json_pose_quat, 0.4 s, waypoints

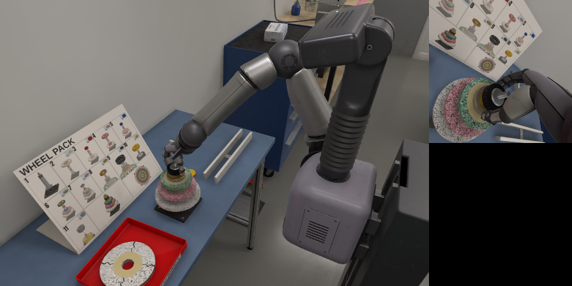R 499 -38 170, 0 0 -100, 93 -37 -1, 56, tips 12 5 104, 20 74 105, 5 73 106, -9 34 55. Base. Camera 38 558 806, 38 -71 -59, -88 -47 0
{"arm": {"position": [0.499, -0.038, 0.170], "rotation": [0.002, -0.829, -0.560, 0.001], "gripper": 0.056, "thumb": [0.012, 0.005, 0.104], "index": [0.020, 0.074, 0.105], "middle": [0.005, 0.073, 0.106], "ring": [-0.009, 0.034, 0.055]}, "base": [0.000, 0.000, 0.000]}

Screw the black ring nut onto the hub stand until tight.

{"arm": {"position": [0.500, -0.039, 0.170], "rotation": [0.002, -0.829, -0.559, 0.001], "gripper": 0.031, "thumb": [0.012, 0.019, 0.104], "index": [0.020, 0.063, 0.105], "middle": [0.005, 0.063, 0.105]}, "base": [0.000, 0.000, 0.001]}
